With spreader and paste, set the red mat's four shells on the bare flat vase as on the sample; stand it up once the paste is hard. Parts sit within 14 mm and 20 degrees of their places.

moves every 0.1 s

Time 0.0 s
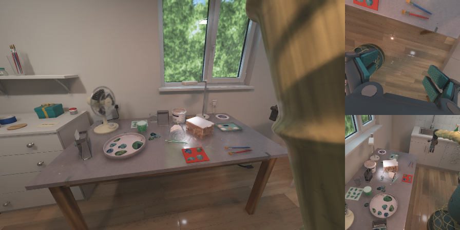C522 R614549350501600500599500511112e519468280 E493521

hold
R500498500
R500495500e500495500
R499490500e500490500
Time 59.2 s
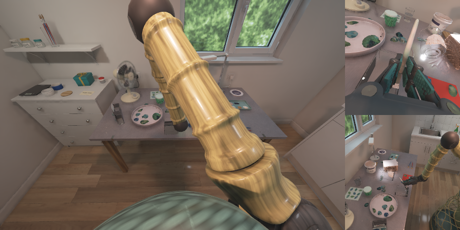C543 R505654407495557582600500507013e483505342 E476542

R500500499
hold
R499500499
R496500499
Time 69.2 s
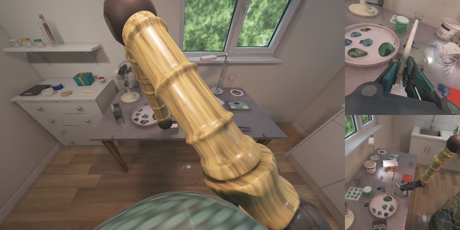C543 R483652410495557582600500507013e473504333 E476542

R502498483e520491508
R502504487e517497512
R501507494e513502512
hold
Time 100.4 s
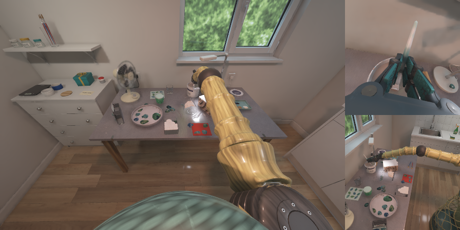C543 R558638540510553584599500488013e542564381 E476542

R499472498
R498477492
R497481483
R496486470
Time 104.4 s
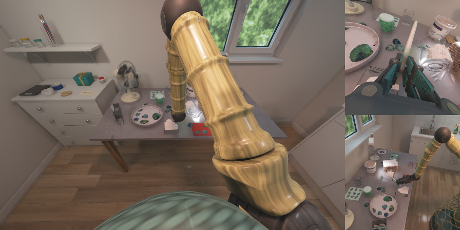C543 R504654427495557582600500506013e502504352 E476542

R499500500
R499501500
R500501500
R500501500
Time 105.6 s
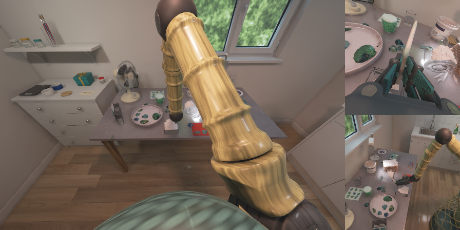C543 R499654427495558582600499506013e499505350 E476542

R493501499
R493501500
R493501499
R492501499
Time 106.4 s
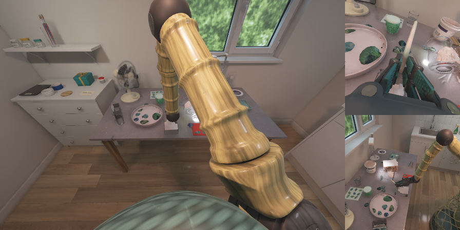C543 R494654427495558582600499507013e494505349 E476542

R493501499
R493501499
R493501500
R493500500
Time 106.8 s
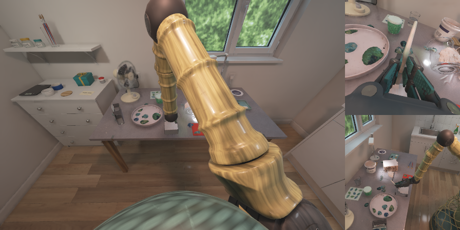C543 R491654427495558581600499507013e492505348 E476542

R492501500
R493501500
R493500499
R493500499
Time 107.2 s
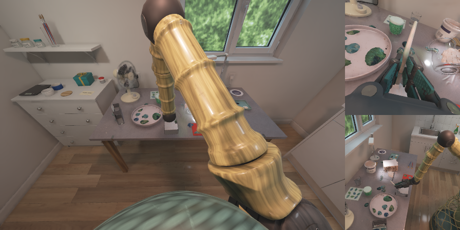C543 R488654427495558582600499507013e490506347 E476542

R493501500
R493501499
R493501499
R493501499
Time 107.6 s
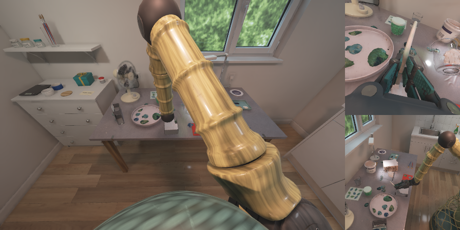C543 R486654426495558582600499507013e488506346 E476542

R493501500
R493501500
R492501499
R492500499
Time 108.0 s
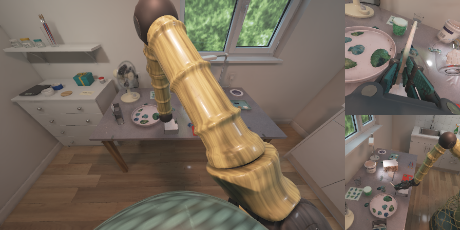C543 R483654426495558582600499507013e485506345 E476542

R494500500
hold
hold
R500500500
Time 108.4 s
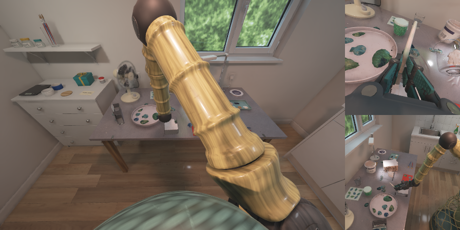C543 R482654426495558582600500506013e485506344 E476542

hold
R502497500
R506493500
R514491499
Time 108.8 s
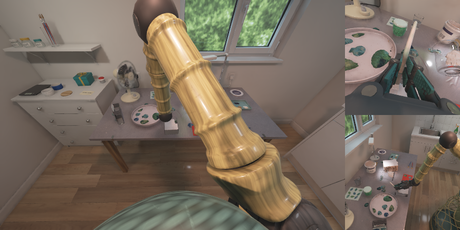C543 R484652426495557582600500506013e486505344 E476542

R525495498
R533499498
R535501499
R533501498
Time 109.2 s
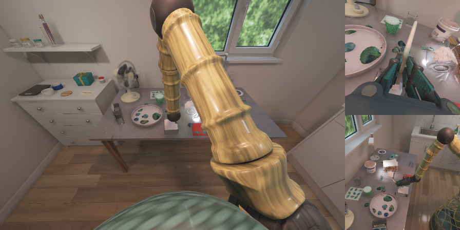C543 R496652425495558582600500506013e496503347 E476542

R528500498
R519502498
R510507499
R502507500
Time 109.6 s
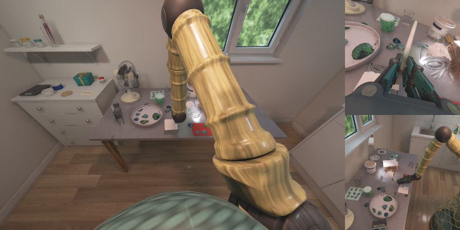C543 R504654424495558582600500506013e503503351 E476542

hold
hold
R500500499
R500501500
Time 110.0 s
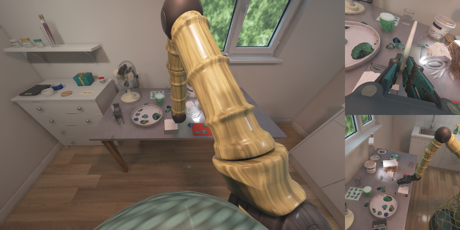C543 R504654425495557582600500506013e503504351 E476542

hold
R500500500
hold
hold
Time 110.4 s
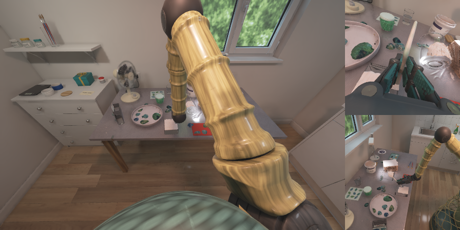C543 R504654425495558582600500506013e503504352 E476542

R500501503
R499501505
R499500507
R499500507
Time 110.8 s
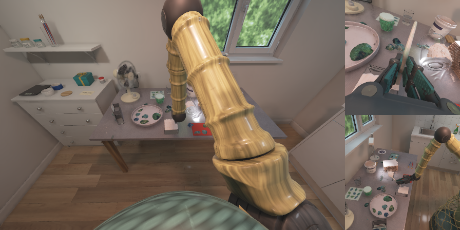C543 R504654427495558582600500506013e503504352 E476542

R500501507
R499500506
R499501506
R499500507
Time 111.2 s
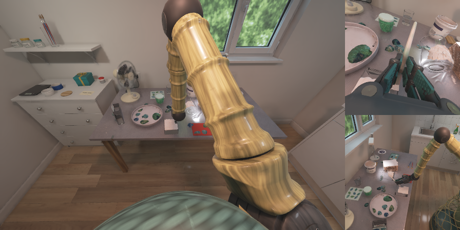C543 R504655429495558582600500506013e503505353 E476542

R499500507
R499500507
R499500506
R500501506
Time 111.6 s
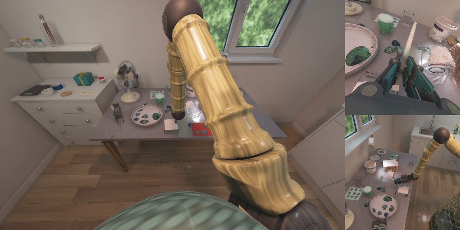C543 R504655432495557582600500506013e504506353 E476542

R500500506
R499500506
R499500504
hold
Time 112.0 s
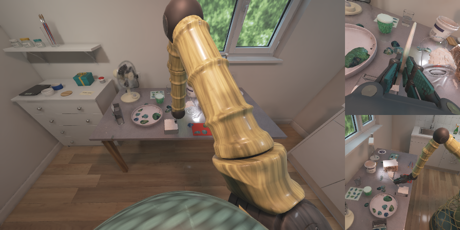C543 R504655434495558582600500506012e504506354 E476542

hold
hold
R498495498
R494491496
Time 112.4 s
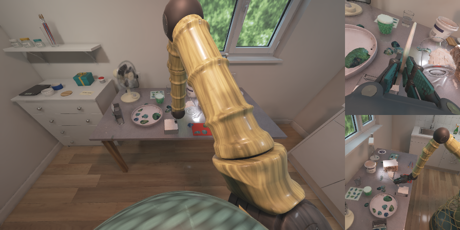C543 R503654434495558582600500506012e504506353 E476542

R487492491
R481497486
R482501486
R486503490
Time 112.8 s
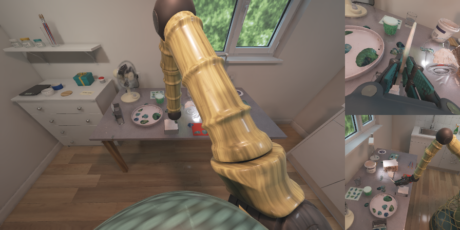C543 R497653429495557582600500506012e498504349 E476542

R492505495
R497506498
R500504500
R500501500
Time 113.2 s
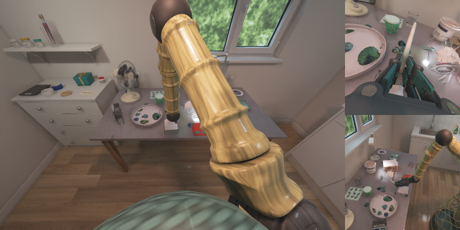C543 R495655428495557582600500506012e495506349 E476542

hold
hold
R500500500
hold
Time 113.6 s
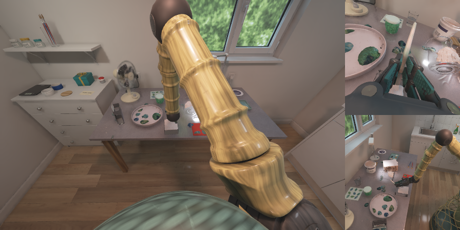C543 R495655428495557582600500506012e495506349 E476542

R501501500
R502501500
R504501500
R506501500
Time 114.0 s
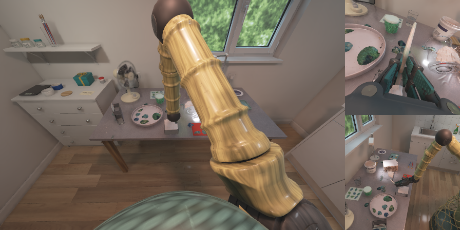C543 R496655428495558582600500506012e496506350 E476542

R507501500
R507501500
R507501501
R506501501
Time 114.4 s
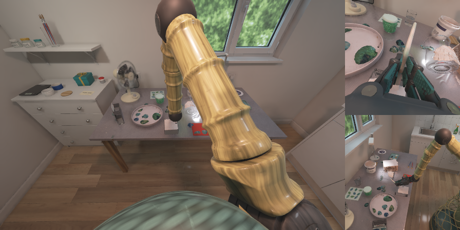C543 R499655428495558581600500506012e499506351 E476542

R506501501
R507501500
R507501500
R507501501
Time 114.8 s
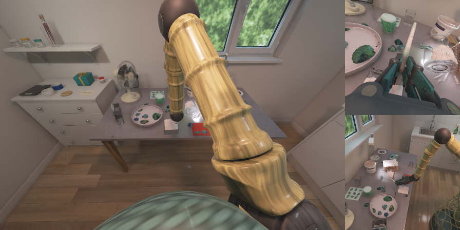C543 R501655428495558582600500506012e501506352 E476542

R507501501
R507501501
R506501500
R504501500
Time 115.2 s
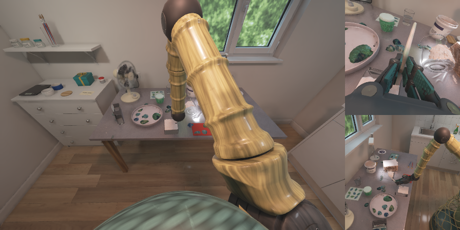C543 R503655429495558582600500506012e503505353 E476542

hold
hold
R501501501
R500501506
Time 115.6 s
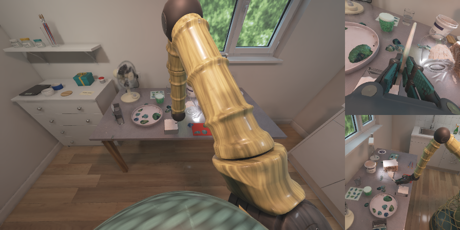C543 R503655429495558581600500506012e503505353 E476542

R499501512
R498501515
R498500514
R496500508
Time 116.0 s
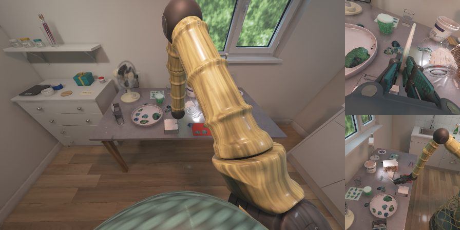C543 R503655434495558582600500506012e503507354 E476542

R494500503
R493500500
R493501499
R493501499
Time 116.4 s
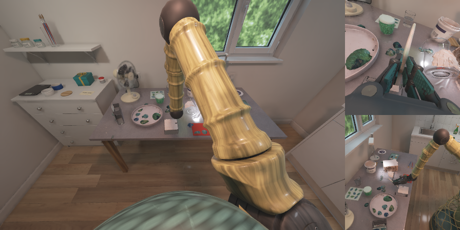C543 R500655435495558582600499507012e501507353 E476542

R492502499
R492501499
R492501499
R493501499
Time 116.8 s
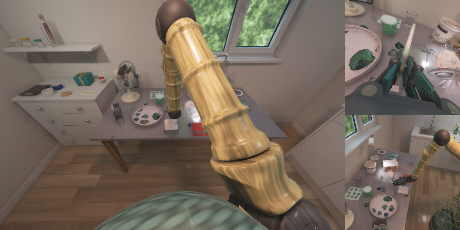C543 R497655435495558582600499507012e499508352 E476542

R493501499
R492501499
R492501500
R492501500
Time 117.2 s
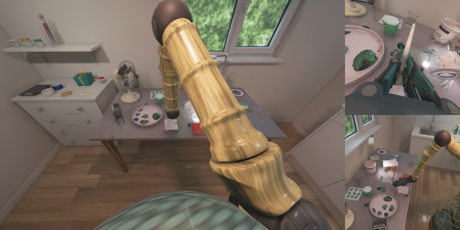C543 R494656435495558582600499507012e496508351 E476542

R492500500
R492501499
R493501499
R493501499
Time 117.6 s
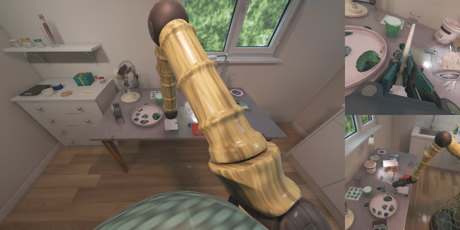C543 R492656435495558582600499507012e493508350 E476542

R492501499
R492500499
R492501499
R493501499
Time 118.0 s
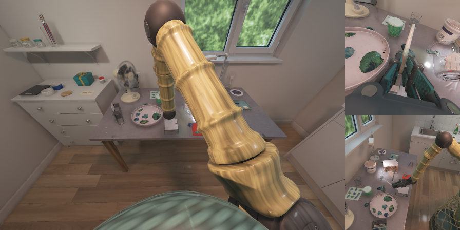C543 R488656434495558582600499507012e491509349 E476542

R493500499
R492500500
R492501500
R492501499
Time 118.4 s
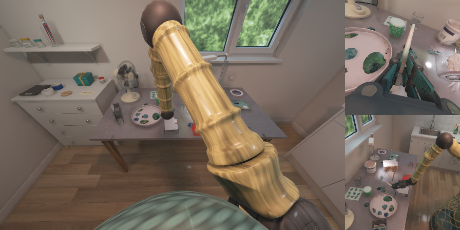C543 R485656434495558582600499507012e489509348 E476542

R493500499
R493500500
R493500500
hold
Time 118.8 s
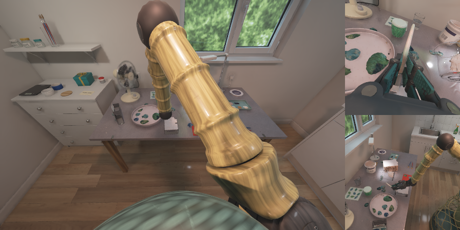C543 R483656434495558582600499506012e486509347 E476542

R498500500
hold
hold
R497501500
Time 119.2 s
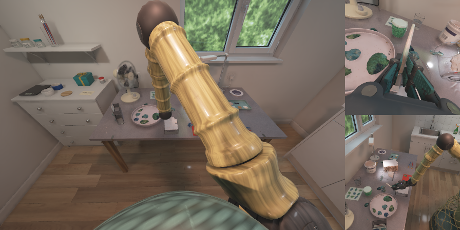C543 R482656434495558582600499506012e486509347 E476542

R495501499
R497501499
R501500500
R504497501
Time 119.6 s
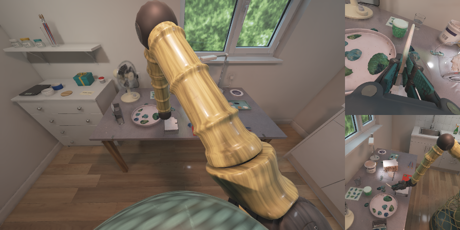C543 R482656434495558582600500506012e486509347 E476542

R505491501
R505482500499501501500
R507477499496504503500
R510483497491510507500
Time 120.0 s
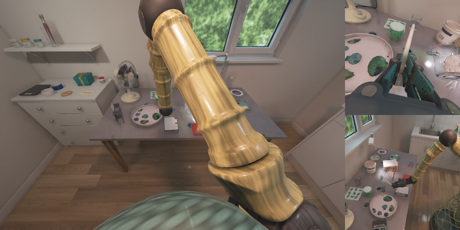C543 R485648434497560580600503502012e489503345 E476542

R513492496485517510500
R516498496479523514500
R518498494476527516500
R519497493474529518500
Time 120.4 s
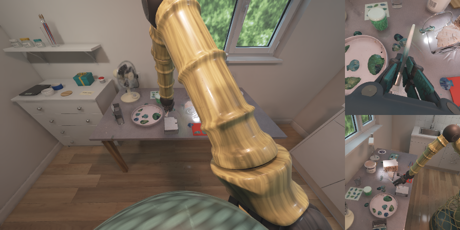C543 R492647431506582557591519464012e493496340 E476542

R518496493474530518500
R520498495476532517500e463515489
R523500496478534514500e467523498
R530504500483538509500e466533503
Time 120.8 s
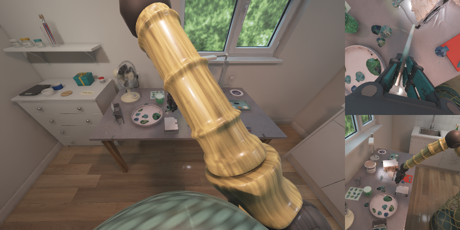C543 R502647429504597525557518420012e481501337 E476542

R536509503488542503500e464542506
R538512505492542498500e464549508
R538513506495541495500
R533516506497535495500e487540515
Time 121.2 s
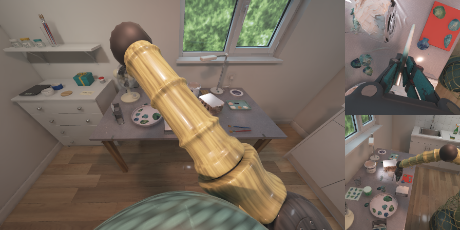C543 R518652431516598508500508400012e468519341 E476542

R527521506498528496500e506526521
R520528507498517497500e520515524
R513534507499507498500e526511526
R508536507e521514522
